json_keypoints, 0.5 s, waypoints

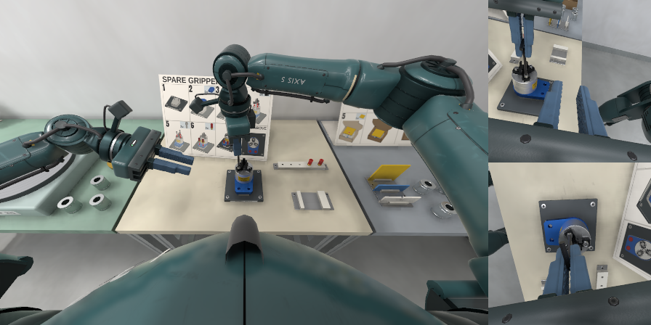R 438 20 1027, 1 0 -100, 98 19 0, 4. L 350 131 1062, -2 -92 -39, -100 2 0, 20. Base. Head 0 48. Camera 108 0 1341, 67 0 -74, 0 -100 0
{"right": {"points": [437.2, 20.7, 1147.1, 425.9, 18.1, 1027.1, 449.9, 22.6, 1027.2]}, "left": {"points": [352.5, 241.3, 1109.5, 330.6, 131.4, 1062.4, 370.2, 130.6, 1062.4]}, "base": [0.0, 0.0, 0.000], "head": [0.002, 0.838]}

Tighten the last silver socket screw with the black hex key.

{"right": {"points": [435.5, 18.3, 1148.5, 431.7, 9.0, 1028.5, 439.5, 27.4, 1028.5]}, "left": {"points": [353.1, 241.5, 1109.3, 331.2, 131.6, 1062.2, 370.8, 130.8, 1062.1]}, "base": [0.4, 0.1, 0.000], "head": [0.003, 0.838]}
